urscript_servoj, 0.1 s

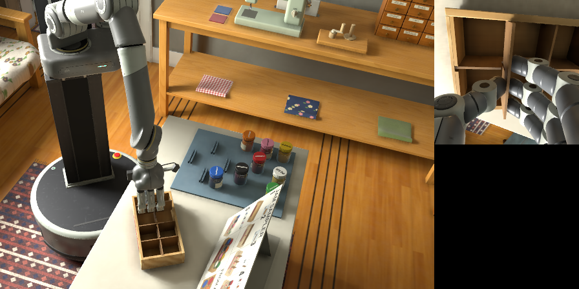R joints -24 53 -13 95 10 30 -1, 653 137 866, 13 -1 -99, 99 -9 13, 0, tips 0 -12 176, 30 10 177, 0 9 178, -30 8 178. Torso joints 855. Base. Camera 1603 -92 2087, -65 31 -69, 35 93 8
servoj([-0.4156, 0.9263, -0.2265, 1.6650, 0.1699, 0.5319, -0.0211])
rq_move(255)
set_thumb([0.000, -0.012, 0.176])
set_index([0.030, 0.010, 0.177])
set_middle([0.000, 0.009, 0.178])
set_ring([-0.030, 0.008, 0.178])
set_torso([0.855])
set_base([0.000, 0.000, 0.0000])

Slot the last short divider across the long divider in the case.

servoj([-0.4116, 0.9492, -0.2198, 1.6558, 0.1776, 0.5146, -0.0175])
set_thumb([0.000, 0.007, 0.166])
set_index([0.030, 0.001, 0.174])
set_middle([0.000, -0.002, 0.173])
set_ring([-0.030, -0.001, 0.174])
set_base([0.000, 0.000, 0.0001])
